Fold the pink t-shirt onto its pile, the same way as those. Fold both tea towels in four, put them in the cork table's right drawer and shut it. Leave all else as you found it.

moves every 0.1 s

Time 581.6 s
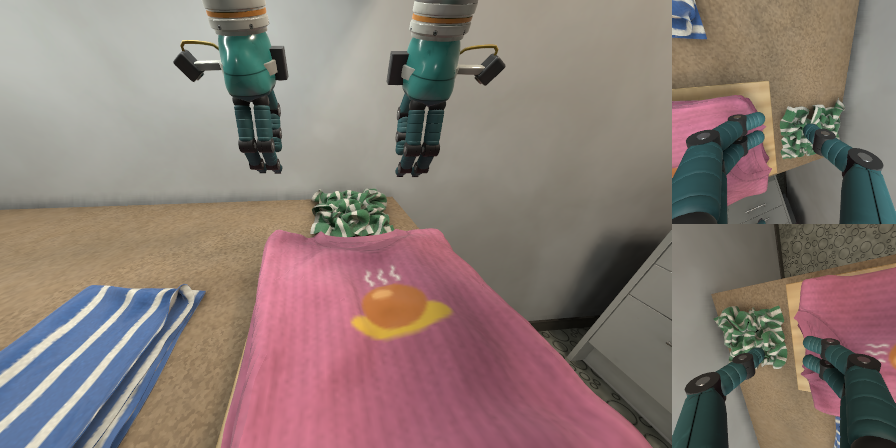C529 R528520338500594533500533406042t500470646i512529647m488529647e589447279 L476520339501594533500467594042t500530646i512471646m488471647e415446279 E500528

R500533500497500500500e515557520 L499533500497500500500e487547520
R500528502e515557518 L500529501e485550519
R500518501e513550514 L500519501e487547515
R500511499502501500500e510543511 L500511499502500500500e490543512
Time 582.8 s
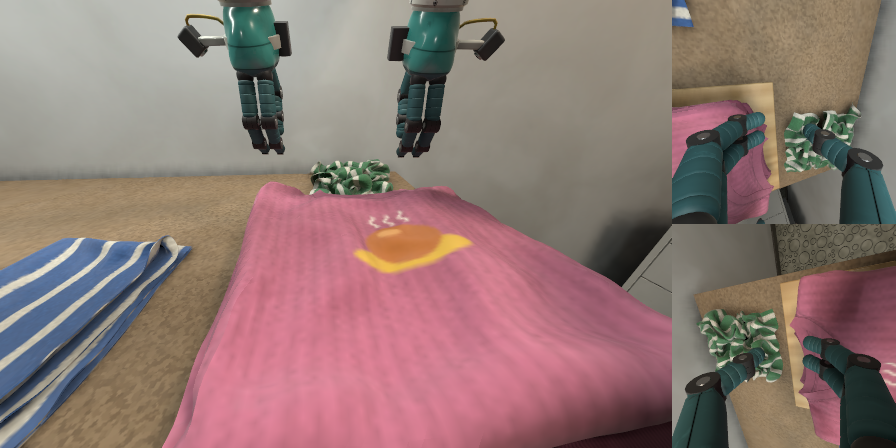C529 R529513344500595531501531405041t500470646i512528647m488528647e596464292 L478512344500595531499469595041t500529646i512472646m488471647e409461292 E500529

R504505534493496500500t500509498i500493499m500493499 L516504530493498500500t500491498i500506499m500506499
R503506531493496499500t500502499i500498499m500498499 L515505528493498500500t500497500i500502500m500502500
R502505527493495499500t500508499i500494499m500494499 L513505525493497500500t500491498i500506499m500507499
R503505522493495499500t500498501i500501500m500501500 L511506521493497500500t500503501i500499501m500500501
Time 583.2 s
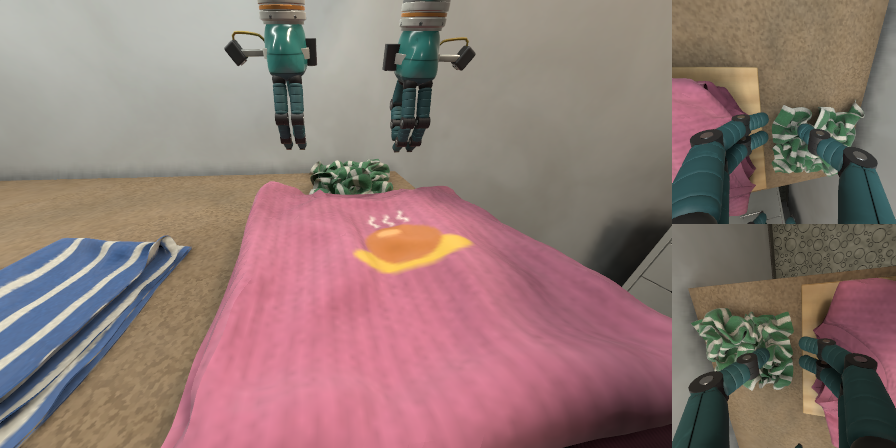C529 R530515357499598520508520402029t500477644i512523646m488523646e587464295 L484514356499598520495480598029t500522645i512476646m488476646e425462297 E500529

R503508517494496499500t500504499i500496499m500496499 L510508516494497500500m500499500
R502509513494497499500t500497501i500502501m500502501 L509509513494498500500
R502512509495498499500 L507513511495500500500
R502516507495498500500i500502501m500502501 L507517508495501500500
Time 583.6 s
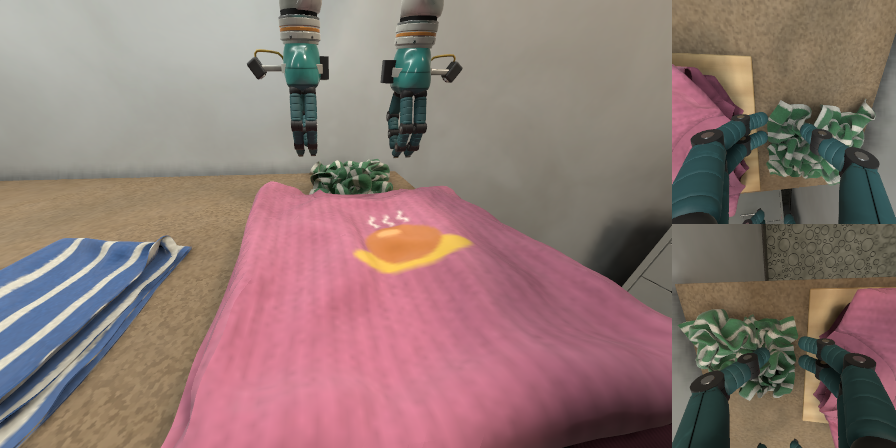C529 R531519362499599511513511401032t500475645i512524647m488524647e578465297 L487519361499599511493489599035t500527646i512474647m488474646e437463299 E500529

R503522505495498500500 L506523506495502500500
R502526504496499499500 L505528506496502500500
R502530503496499499500 L504532505496502500500
R501529502496498500500 L503530503496502500500
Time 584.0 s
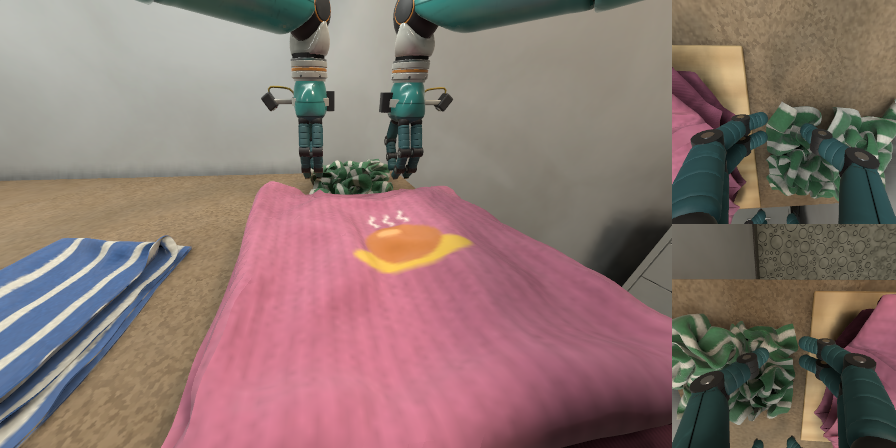C529 R532531364500600504515504401032t500475645i512524647m488524647e573471298 L490532363499600504496496600035t500527646i512474647m488474646e448469299 E500529

R501518501497499500500 L502519501
R500506500 L501507500
L500501500500500500500
hold
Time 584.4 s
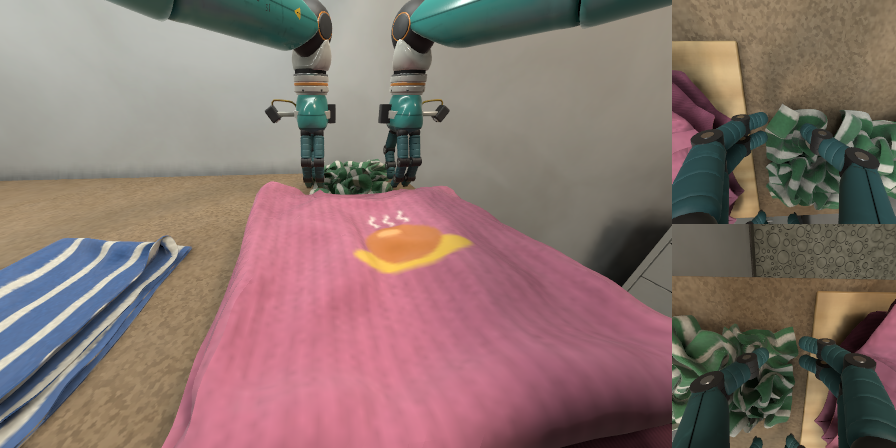C529 R532534364500600502516502401032t500475645i512524647m488524647e570473298 L490535363499600502497497600035t500527646i512474647m488474646e452471298 E500529

L500500500
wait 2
R500499500 L500499500
R500498500 L500497500
R500496500 L500496500
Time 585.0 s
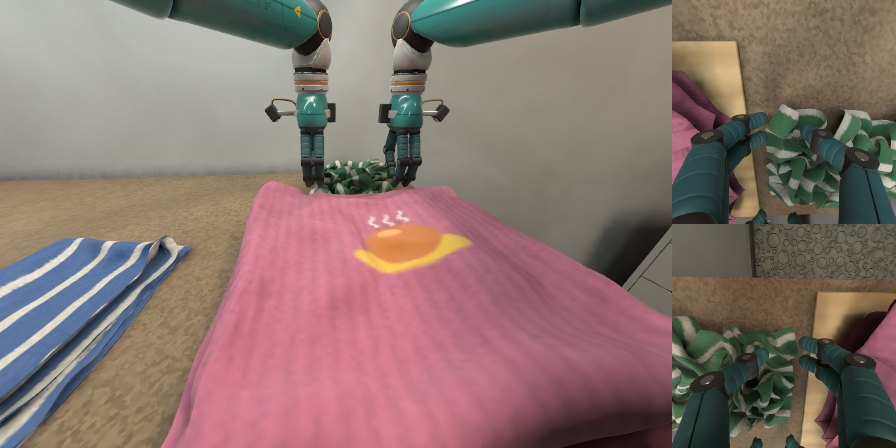C529 R532533364500600502516502401032t500475645i512524647m488524647e570473298 L490534363499600503497497600035t500527646i512474647m488474646e451471298 E500529

R500496500 L500496500
hold
hold
R500501501 L500501500
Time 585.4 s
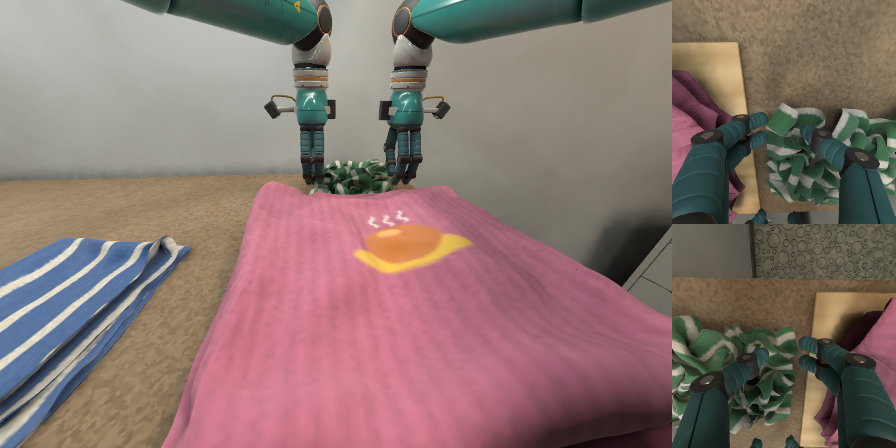C529 R532532364500600502516502401032t500475645i512524647m488524647e570472298 L490533363499600503497497600035t500527646i512474647m488474646e451470298 E500529

R500506501 L500506501500501500500
R500511501 L501512501500502500500
R501515501 L501516501500502500500
R501515502501500500500 L501515502500502500500
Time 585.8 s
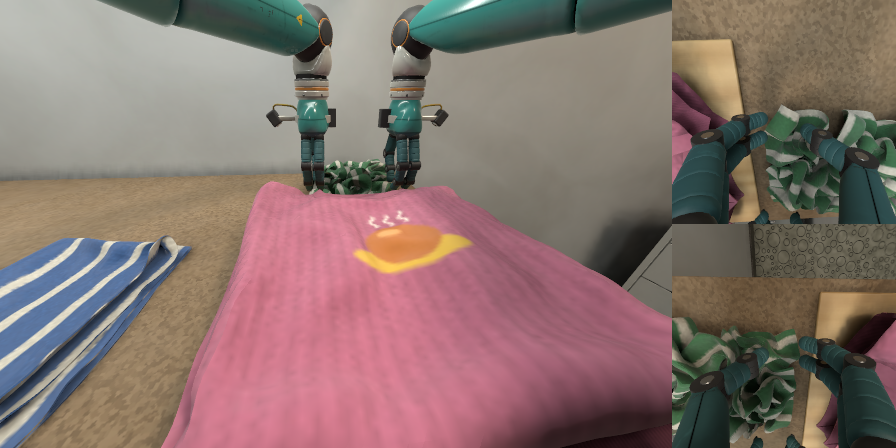C529 R532536365500600502516502401032t500475645i512524647m488524647e569474298 L490538364500600502499498600035t500527646i512474647m488474646e453472298 E500529

R500514502 L501515502500503500500
R500513501 L501513501
L500508501501501500500
R500503500
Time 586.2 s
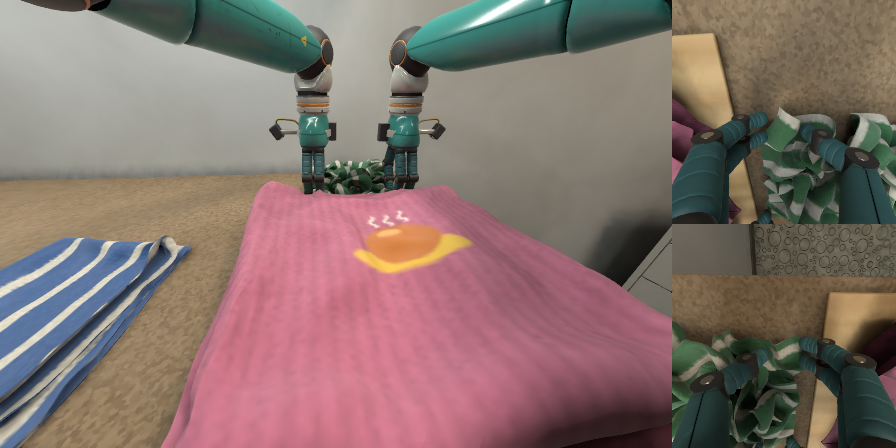C529 R532542365500600503516503401032t500475645i512524647m488524647e568477298 L490543364500600503502497600035t500527646i512474647m488474646e456475297 E500529

L500501500
hold
hold
R500502500 L500502500
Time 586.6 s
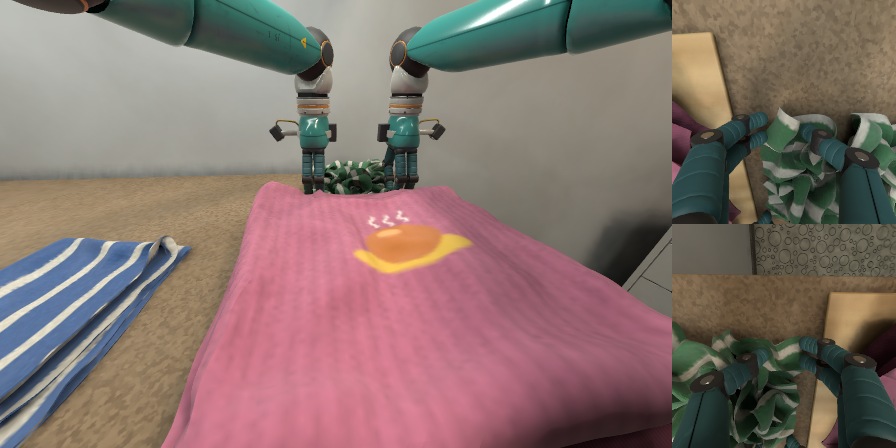C529 R532542365500600503516503401032t500475645i512524647m488524647e568477298 L490543364500600503502497600035t500527646i512474647m488474646e456475297 E500529

R500504500 L500503500
R500505500 L500504500
R500504500 L501504500
L501505500
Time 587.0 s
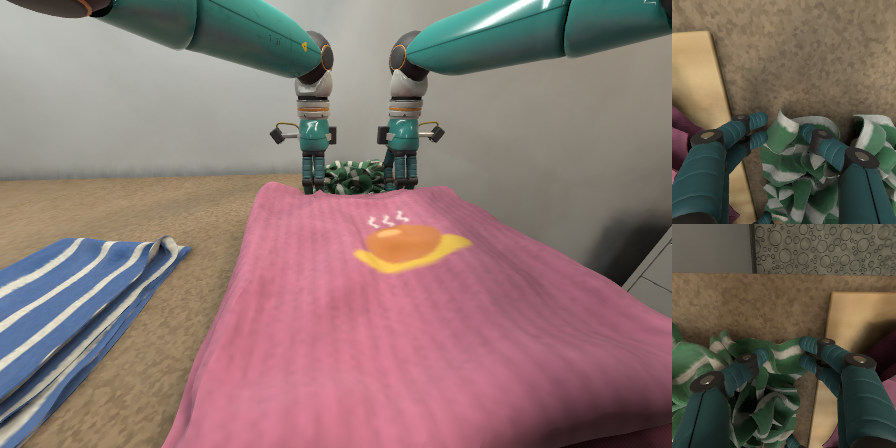C529 R532543365500600504516504401032t500475645i512524647m488524647e568478298 L490544364500600503502497600035t500527646i512474647m488475646e456476297 E500529

hold
L500504501i500499500m500499501
Rm500501500 L500503501
hold
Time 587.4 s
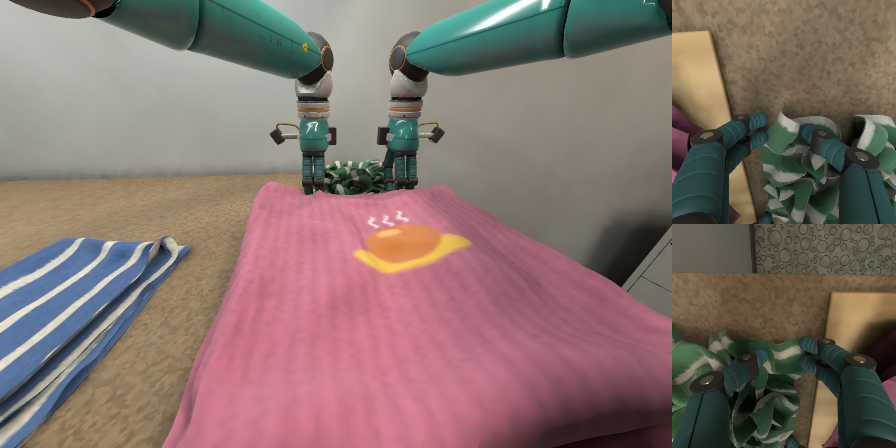C529 R532543365499600503516504401032t500475645i512524647m488524646e568478298 L490544364500600503502497600035t500527646i512475646m488475646e457476297 E500529

L500502501m500498502
Li500498501
Rm500501501 Li500499500
hold
Rt500499501 Lm500497502
Rt500503500i500496500m500497500 Lt500495500i500504500m500503501
R500502501t500505500i500495500m500495500 Li500505500m500505500
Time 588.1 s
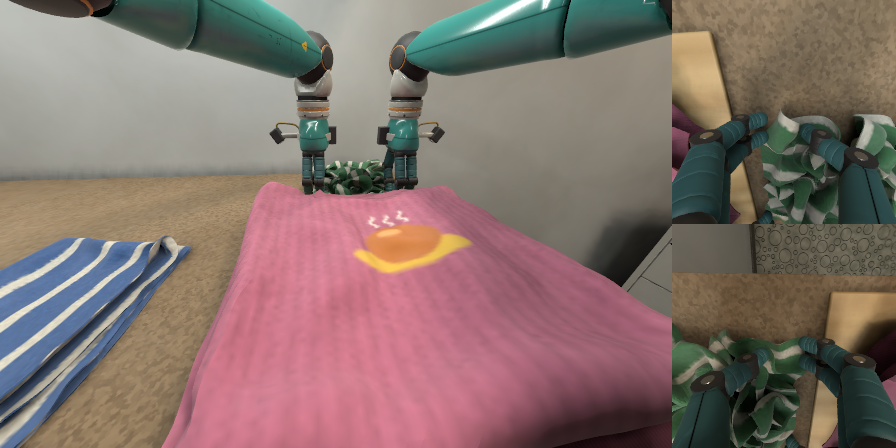C529 R532543365499600503516503401030t500476646i512523647m488524647e568478298 L490544364500600503502497600032t500525646i512475647m488475647e457476297 E500529

R500502502t500505500i500495500 L500503502t500494500m500506500
R500502503t500505500i500495500m500495500 L500502503t500494500i500505500m500506500
R500502503t500505500i500495500m500495500 L501502504t500494500i500505500m500501500
R500502503t500505500i500495500m500495500 L500502504t500494500i500505500
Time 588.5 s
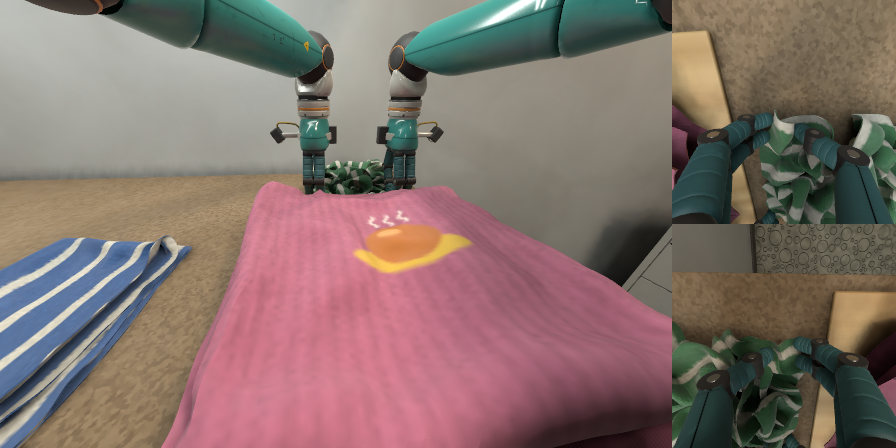C529 R532543366499600503516504401020t500481646i512517647m488519647e567478298 L490544365500600503503497600022t500518646i512481647m488476647e459475297 E500529

R500502503t500505500i500495500m500495500 L500502503t500494500i500505500
R500502503t500505500i500495500m500495500 L500502503t500494500i500505500
R500502502t500505500i500495500m500495500 L500502504t500494500i500505500
R500502502t500505500i500495500m500495500 Lt500494500i500505500
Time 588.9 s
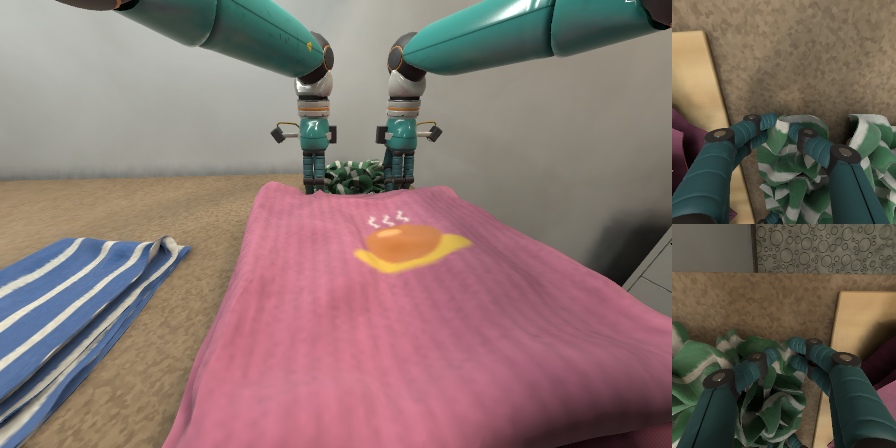C529 R532543367499600504516504401010t500485646i512512647m488514647e565477298 L491544366500600503502497600013t500511646i512487647m488474647e462475296 E500529

R500503502t500506500i500495500m500494500 Lt500494500i500505500m500502500
R500503502t500506500i500495500m500494500 Lt500494500i500505500
Rt500501500i500494500m500494500 L500502502t500494500i500505500
R500503501t500500499i500494499m500493499 Lt500494500i500506500
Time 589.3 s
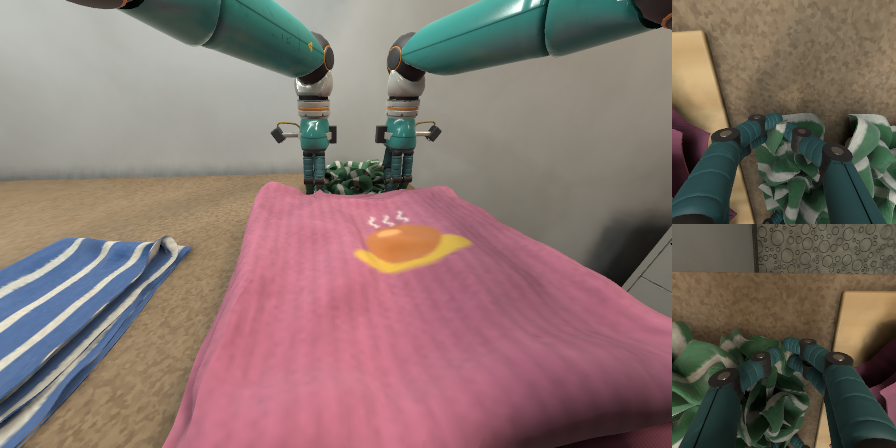C529 R532543368499600504516504401003t500488646i512506647m488510648e563477299 L490544366500600503502497600006t500505646i512490647m488474647e464475296 E500529

Ri500494500m500492499 Lt500495499i500506499
Ri500495500m500495499 Li500507499
Rt500508497i500496498m500494497 Lt500494497i500506498m500504499
Rt500515494i500492495m500490495 Lt500488494i500510496m500509498e518499494
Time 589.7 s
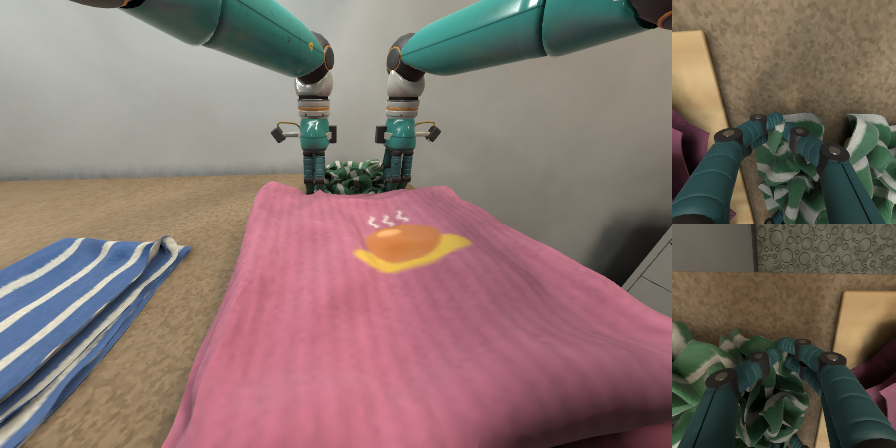C529 R532543368500600504516504401000t500488645i512502647m488506647e562477299 L490544366500600503502497600003t500504646i512491648m488475647e464475296 E500529

Rt500520491i500489493m500486493 Lt500482490i500515493m500513496
R501502500 Lt500481489i500517492m500513496
Rt500517492
hold
Lt500484491
L499501501
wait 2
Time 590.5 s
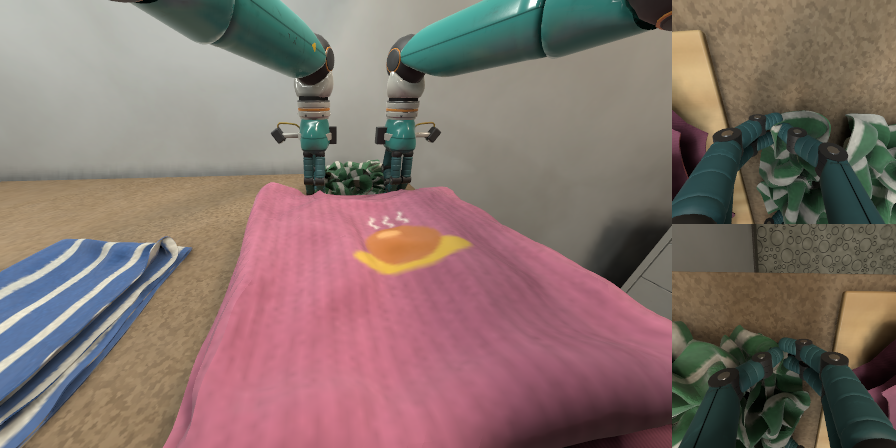C529 R532543368500600504516504401000t500491645i512503646m488506647e562477298 L491544366500600503502497600000t500500645i512490648m488483645e468475294 E500529

hold
R501495499500501499500 L500495501e484499506
R501489499 L499489500501499500500e463498511
R500486499501501500500 L498486498e464496509
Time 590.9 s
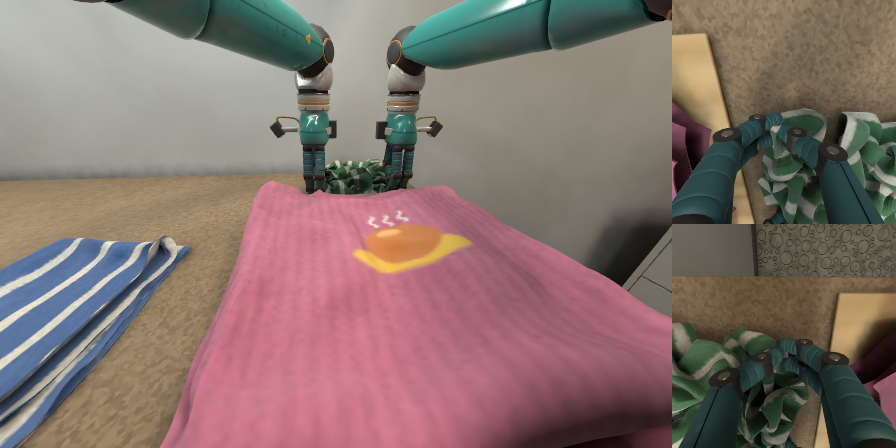C529 R532540368500600504515504401000t500491645i512503646m488505646e563476298 L490541366499600504502496600000t500500645i512490648m488484645e461474296 E500529

R500485499502501501500 L499485498501499499500
R501487499 L500486498501498500500
R501486500501501500500 L500486499501498500500
R500486499501502500500 L499487498501499500500
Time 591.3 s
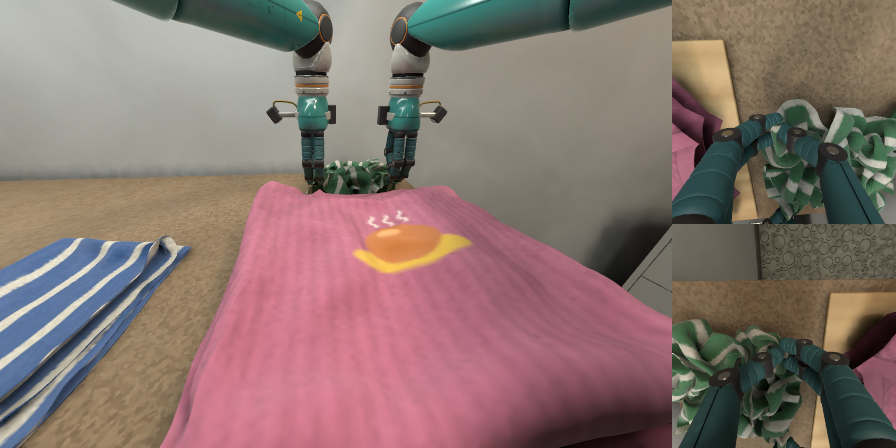C529 R532534368500600506513506401000t500491645i512503646m488505646e568473299 L490534366499600506499494600000t500500645i512490648m488484645e453471298 E500529

R500486499 L499487498501499500500
R500486500501501500500 L499486498501499500500
R500488500 L499487499501499499500
R500493499 L500492500
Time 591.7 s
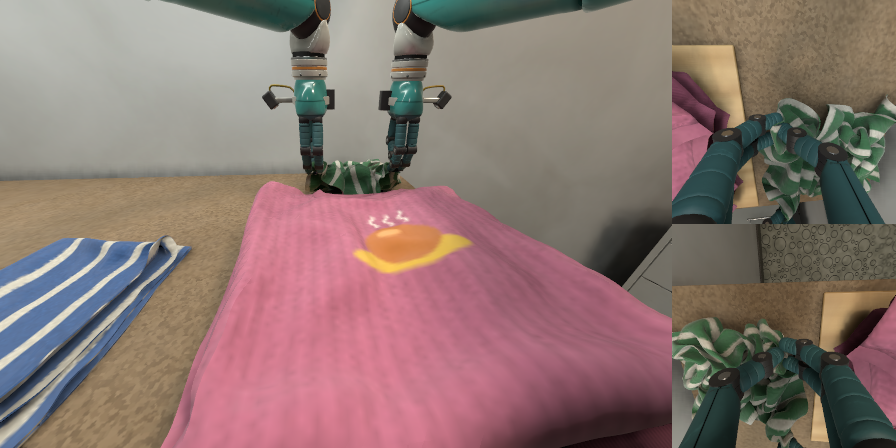C529 R532528367500600508512507401000t500491645i512503646m488505646e570471299 L489529365500600508498492600000t500500645i512490648m488484645e448468299 E500529

L500498500
hold
hold
hold
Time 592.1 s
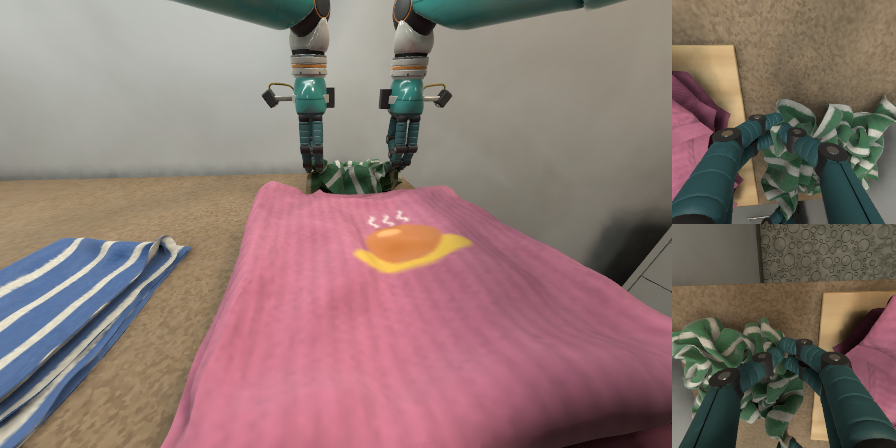C529 R532528367500600507512507401000t500491645i512503646m488505646e570470299 L490528365500600507498493600000t500500645i512490648m488484645e448468299 E500529

hold
hold
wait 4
R502488500503501501500 L497487499503499501500
R504475499507502501500 L494475499507498501500
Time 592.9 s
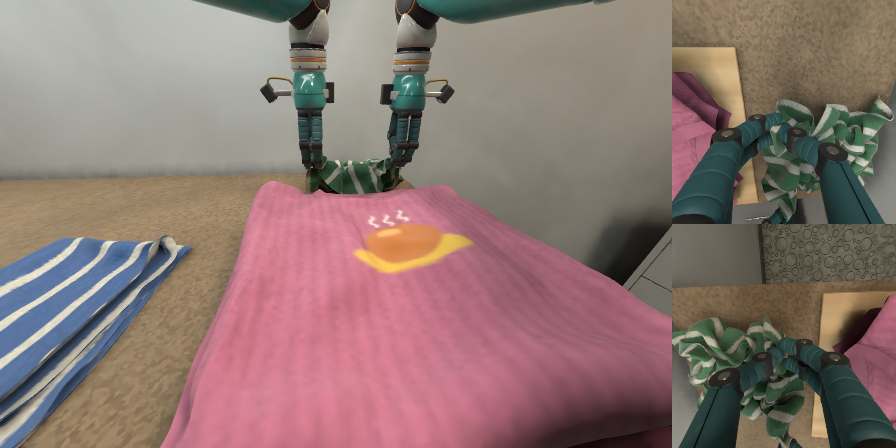C529 R532526367500600509511509401000t500491645i512503646m488505646e572470298 L489527365499600509497491600000t500500645i512490648m488484645e446467299 E500529

R504470498508502501500 L492469499508498500500
R503472498507501501500 L492471498507498500500
R503472499507501501500 L492471498506498500500
R503472499507501501500 L492471499507499501500
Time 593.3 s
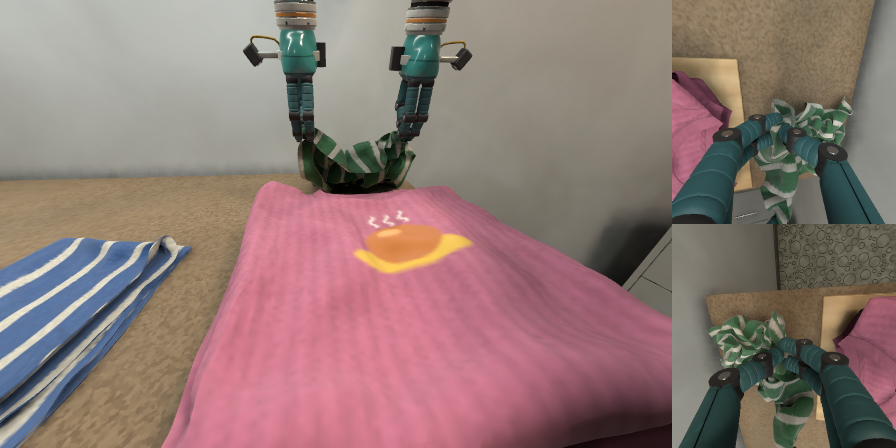C529 R534512367499598522509522403000t500491645i512503646m488505646e581465297 L485512364498598522494478597000t500500645i512490648m488484645e435460299 E500529

R502472498507501501500e514485496 L492472499507499501500
R502471498507501501500 L492472498507498500500
R502472498508501502500 L490471498508499500500
R502472498509501502500 L489472499509500501500
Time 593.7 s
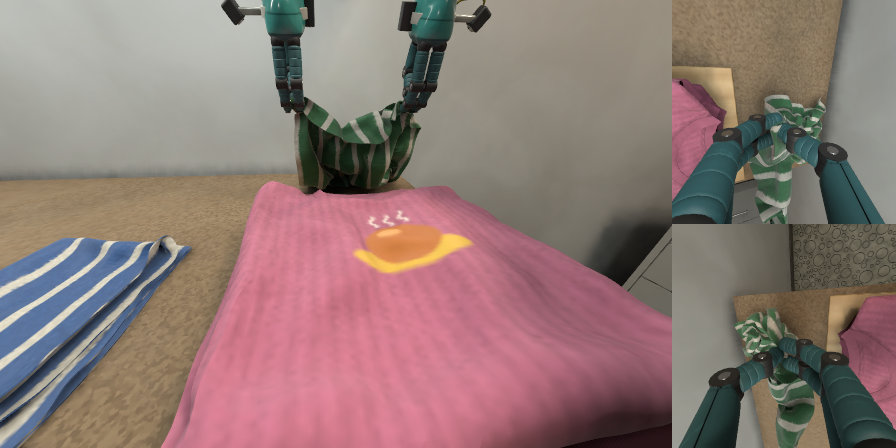C529 R535499366497594534507534406000t500491645i512503646m488505646e587459295 L481499364497594534493466594000t500500645i512490648m488484645e428454297 E500529

R501473498509501501500 L489472499510501501500i500518492
R501473498510501501500 L489472498510501501500
R501473499510502501500 L488473498510501502500
R501472499510502502500m500488494 L488473499510501502500
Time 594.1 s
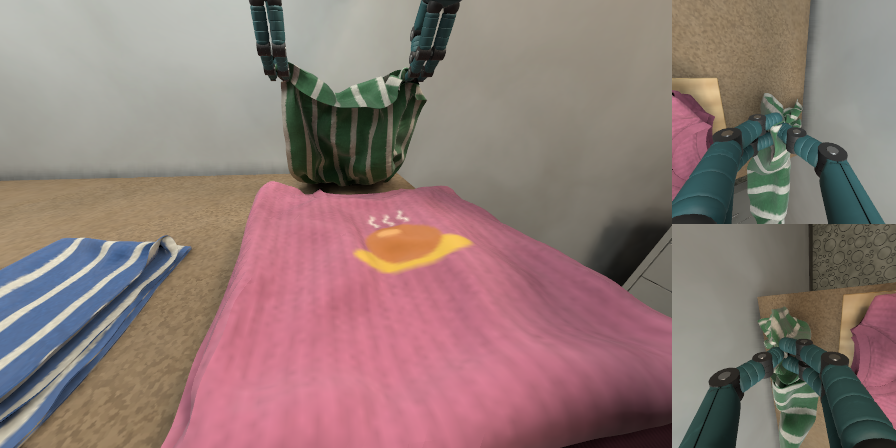C529 R536487366496588547504548412000t500491645i512503646m488505646e593455292 L476486364495588548496452588000t500500645i512490648m488484645e419449294 E500529

R500472498510501502500 L488473499510501501500
R501473498511501501500 L489473499510501501500
R501473498511501500500 L489473499510501501500
R501472498511501500500 L490472499511501501500
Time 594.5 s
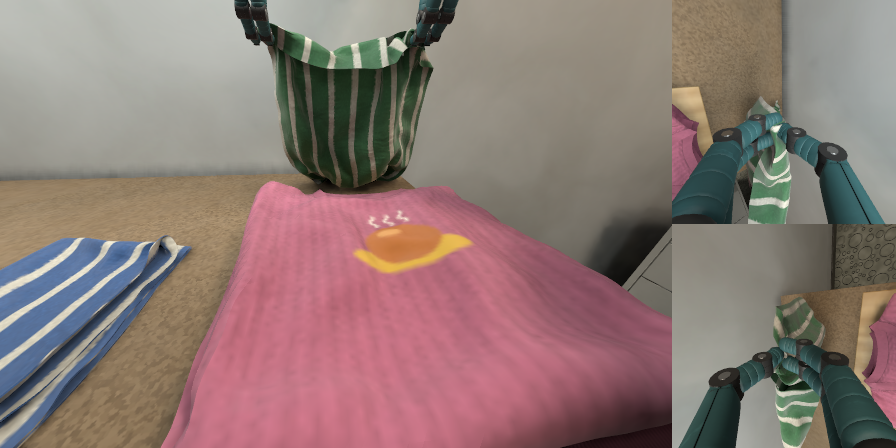C529 R536474365496579561502562421000t500491645i512503646m488505646e597451290 L471474364495579561498439579000t500500644i512490648m488484645e412444291 E500529

R500472498512501500500 L491472498512502500500
R501472498513502500500 L491472498513502499500
R501472498513502500500 L491472499513501499500
R501471498513501499500e506489494 L492472499513501500500
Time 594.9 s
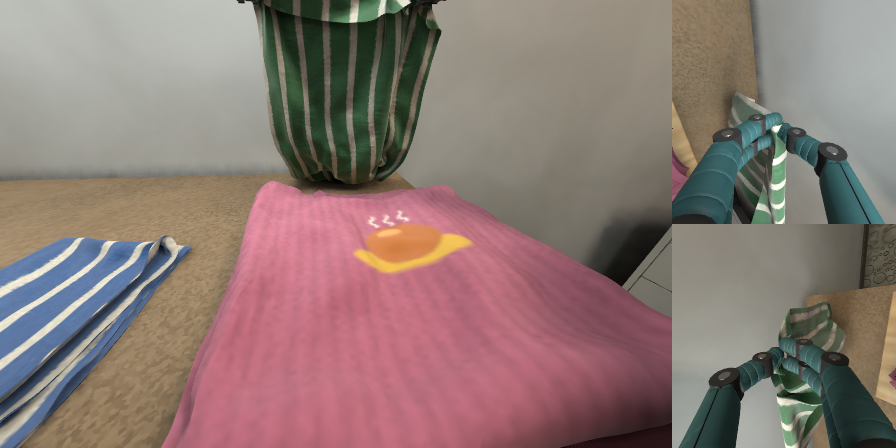C529 R536462365498565576500576435000t500491645i512503646m488505646e600448288 L467461363497565576499424565000t500500644i512490648m488484645e405441287 E500529

R500471498513501499500 L493472499514502500500
R500474497513502499500 L493474499513502499500
R501484498508501500500 L495484500507501499500
L499495501502500500500
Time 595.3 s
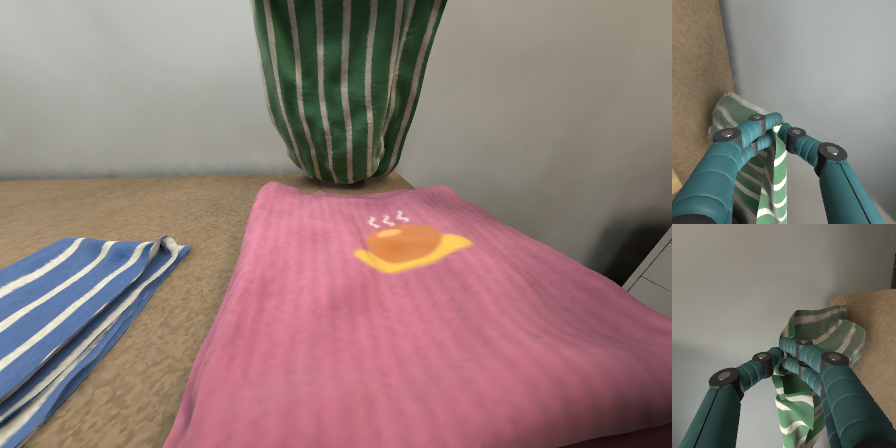C529 R537452364499554584500584446000t500491645i512503646m488505646e601445286 L465452363499554584500416554000t500499644i512490648m488484645e401440283 E500529

R500501501500500500500 L501500501
R500501501
hold
E500499
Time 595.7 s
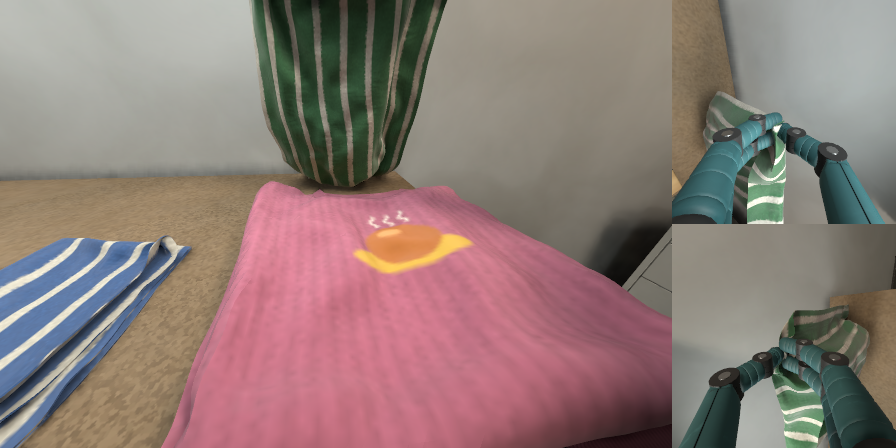C529 R536452364499554584500584446000t500491645i512503646m488505646e601445286 L465452363499554584500416554000t500499644i512490648m488484645e401439283 E500528

E500484
E500455
E500424
E500406
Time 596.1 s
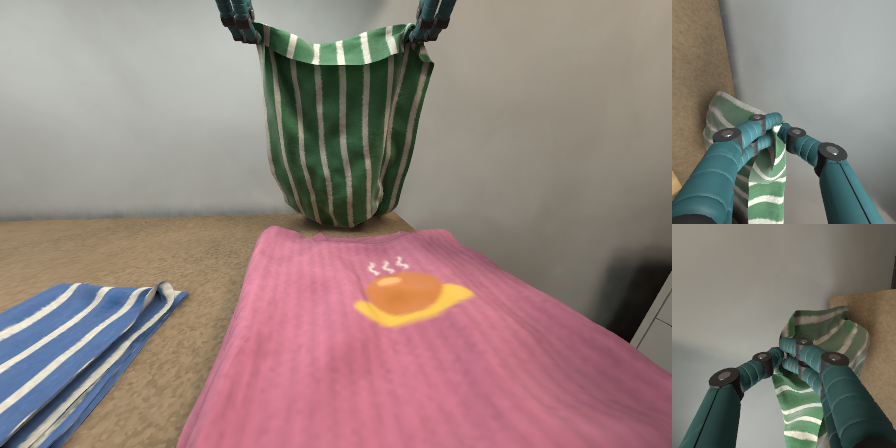C517 R536457364499554584500584446000t500491645i512503646m488505646e601450285 L465457363499554584500416554000t500499644i512490648m488484645e401444283 E500517

E500409
E500433
hold
hold
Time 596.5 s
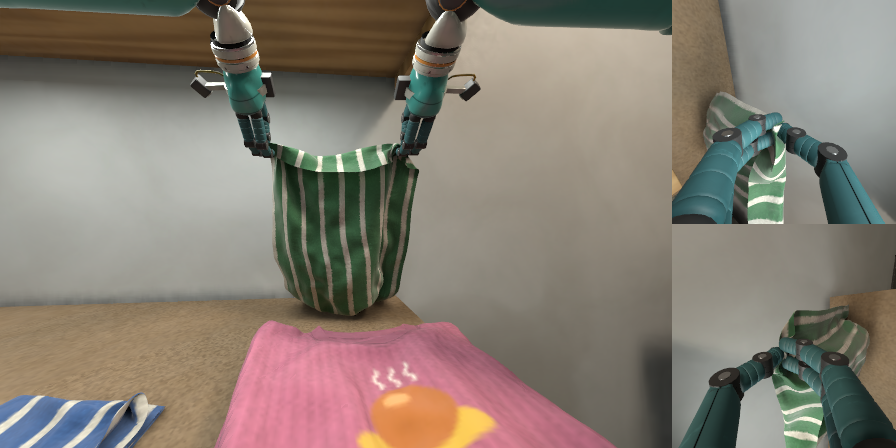C501 R536464364499554584500584446000t500491645i512503646m488505646e601456286 L465464364499554584500416554000t500499644i512490648m488484645e401451283 E500501

hold
hold
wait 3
R500494499501500500500 L500494499501500500500
R500483497e498491497 L500482497502500500500e502501501
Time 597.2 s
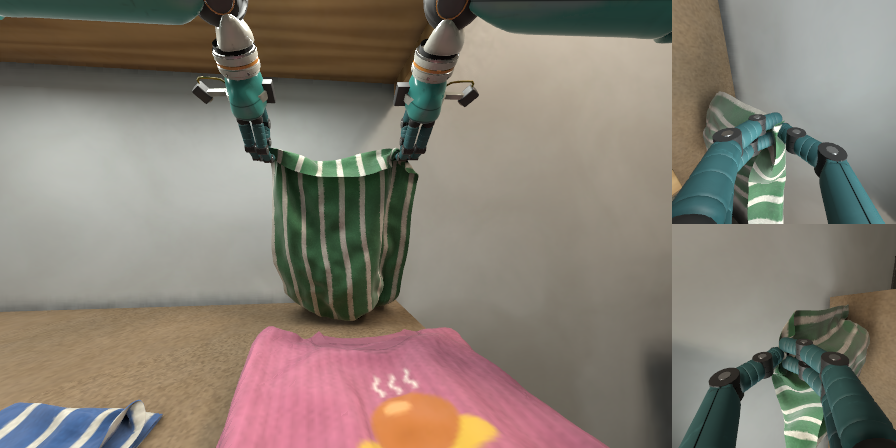C500 R536463364499553585500585447000t500491645i512503646m488505646e601456286 L465463364499553584500416553000t500499644i512490648m488484645e401451283 E500500

R500471496502500500500e496484494 L500471496502500500500e505500500
R500466496e495477490 L499467496e507492496
R500476498e495478489 L499476498500500500500e507489493
R500484500e494482489 L500484500e507490491
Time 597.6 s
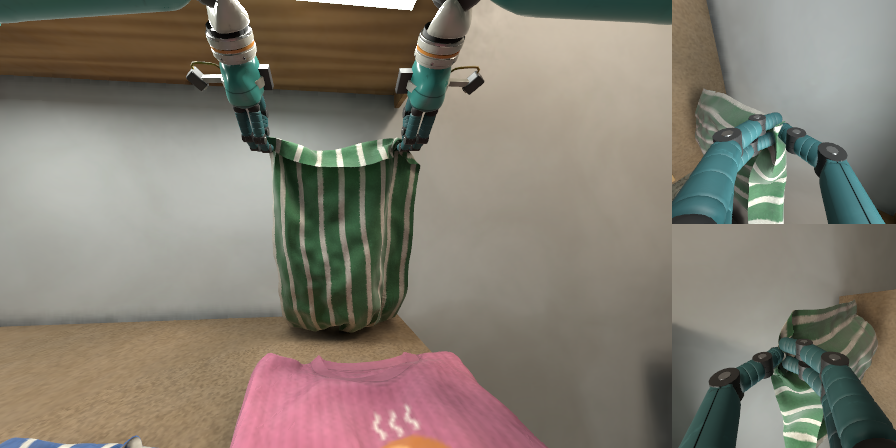C500 R536460362499551586500586449000t500491645i512503646m488505646e599458281 L465460361499551586500414551000t500499644i512490648m488484645e404459281 E500500

R500492503e493486488 L500492503e509492490
R501503506498500500500e493492489 L501503506498500500500e509498490
R500512506e495501496 L500511506e507505497
R500511504498500500500e498505501 L500511504498500500500
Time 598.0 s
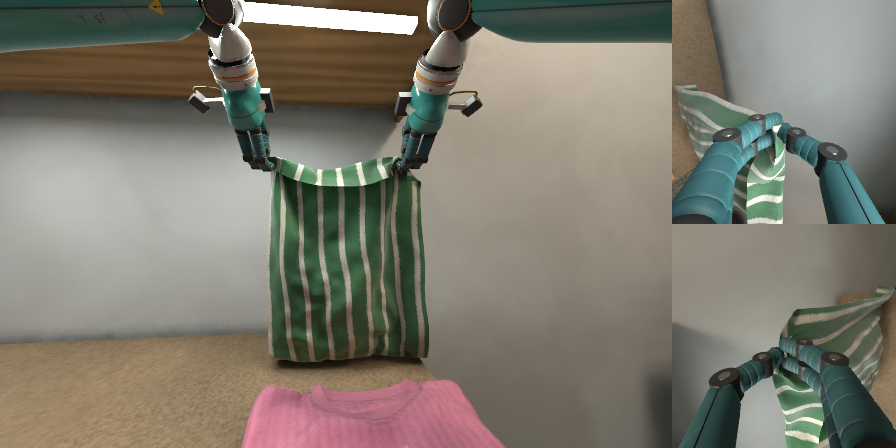C500 R536470363499553585500585447000t500491645i512503646m488505646e596464277 L465470362499553585500415553000t500499644i512490648m488484645e407467277 E500500

R500504501
hold
hold
hold
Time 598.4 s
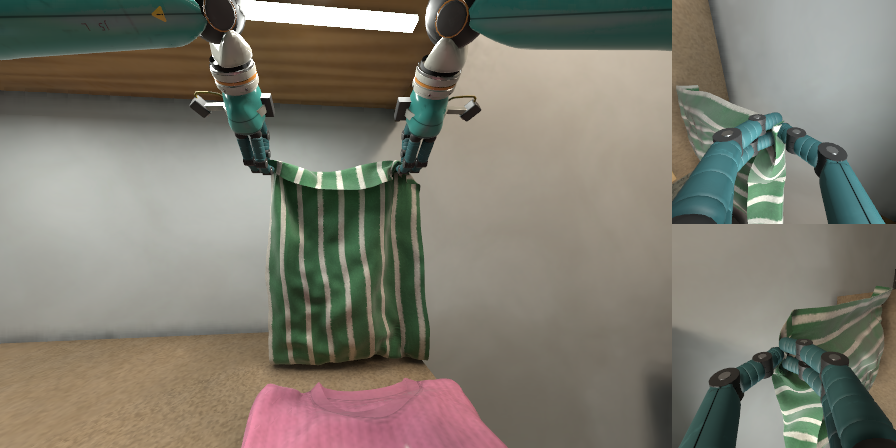C500 R536471363499554584500584446000t500491645i512503646m488505646e596465277 L465470363499554584500416554000t500499644i512490648m488484645e407468278 E500500

hold
R500487500505500500500 L499488500505500500500
R500474499509500500500 L499475499509500500500
R500469498510500500500 L498470498510500500500
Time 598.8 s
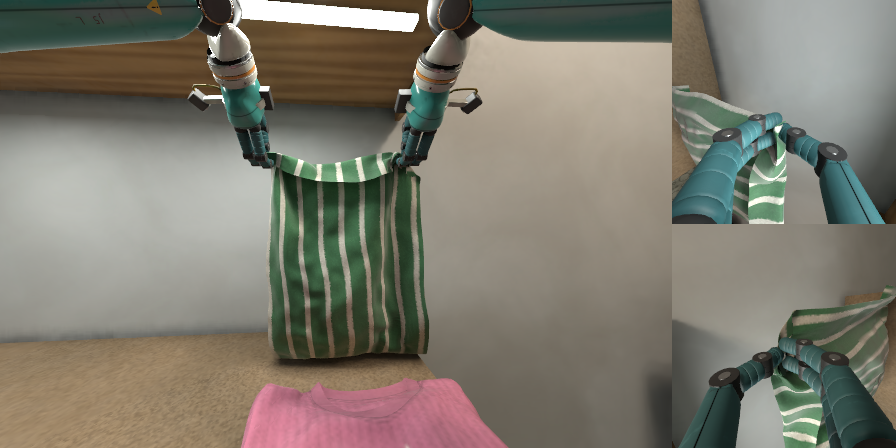C500 R536467363499550587500587450000t500491645i512503646m488505646e597463276 L465467363499550587500413550000t500499644i512490648m488484645e406466277 E500500

R500471498510500500500 L498471498510500500500
R500472499510500500500 L498472499510500500500
R501472500511500500500 L499472499510500500500
R501472499511500500500 L499472499510500500500
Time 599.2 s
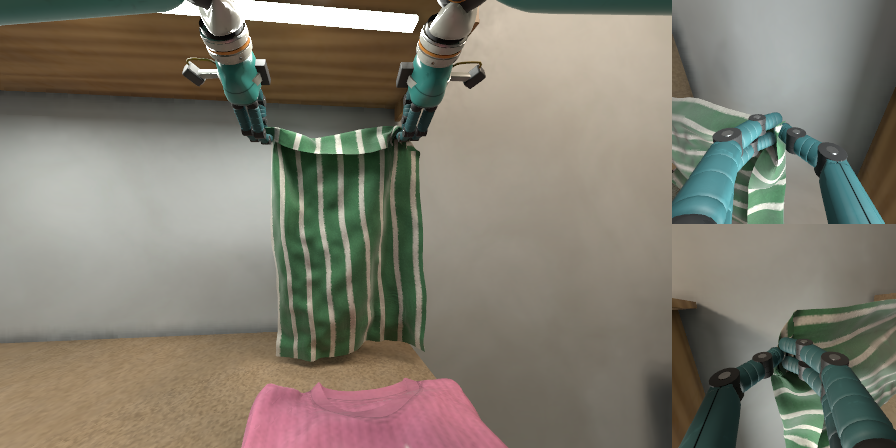C500 R537452363499534594500594466000t500491645i512503646m488505646e598461275 L464453362499535594500406535000t500499644i512490648m488484645e405464276 E500500

R500473499509500500500 L499473499510500499500
R500483499506500500500 L499483499
L499494500502500500500
hold
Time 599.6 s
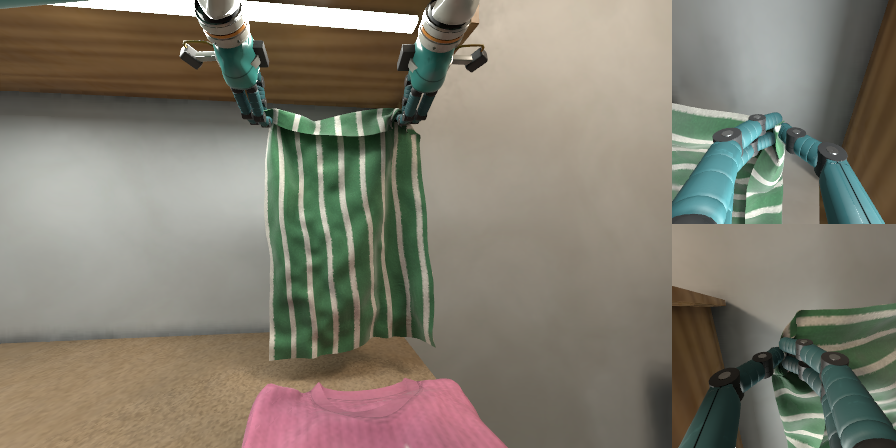C500 R536445363499526597500597474000t500491645i512503646m488505646e598459275 L464445362499526597500403526000t500499644i512490648m488484645e405463275 E500500

hold
R500499500
hold
hold
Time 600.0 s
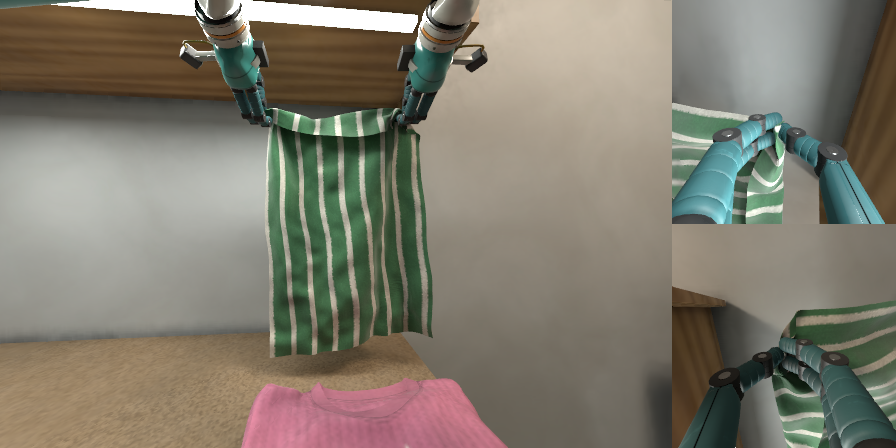C500 R537445363499525597500597475000t500491645i512503646m488505646e598459275 L464445362499526597500403526000t500499644i512490648m488484645e405462275 E500500

hold
hold
hold
hold
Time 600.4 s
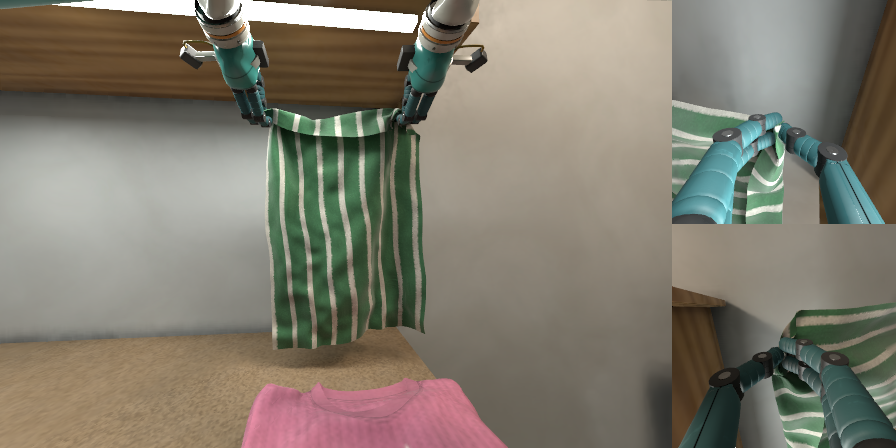C500 R536445363499526597500597474000t500491645i512503646m488505646e598459275 L464445362499526597500403526000t500499644i512490648m488484645e405462275 E500500

hold
hold
hold
hold
